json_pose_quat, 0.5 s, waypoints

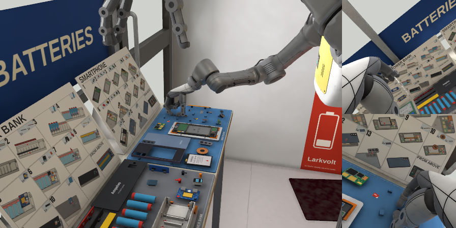R 628 -177 866, 6 17 -98, 100 -7 5, 1, tips 18 38 122, 19 63 124, 7 47 80, -11 43 71. L 483 506 1346, 0 0 -100, -100 0 0, 104, tips 9 10 133, 25 -112 135, 6 -113 135, -11 -113 131. Base. Camera 299 1016 1464, 25 -87 -43, -96 -27 -1
{"right": {"position": [0.628, -0.177, 0.866], "rotation": [0.044, -0.726, -0.681, -0.080], "gripper": 0.001, "thumb": [0.018, 0.038, 0.122], "index": [0.019, 0.063, 0.124], "middle": [0.007, 0.047, 0.080], "ring": [-0.011, 0.043, 0.071]}, "left": {"position": [0.483, 0.506, 1.346], "rotation": [0.001, 0.707, -0.707, 0.000], "gripper": 0.104, "thumb": [0.009, 0.010, 0.133], "index": [0.025, -0.112, 0.135], "middle": [0.006, -0.113, 0.135], "ring": [-0.011, -0.113, 0.131]}, "base": [0.000, 0.000, 0.000]}

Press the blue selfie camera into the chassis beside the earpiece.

{"right": {"gripper": 0.000, "thumb": [0.018, 0.044, 0.122], "index": [0.020, 0.058, 0.122], "middle": [0.006, 0.047, 0.079]}}
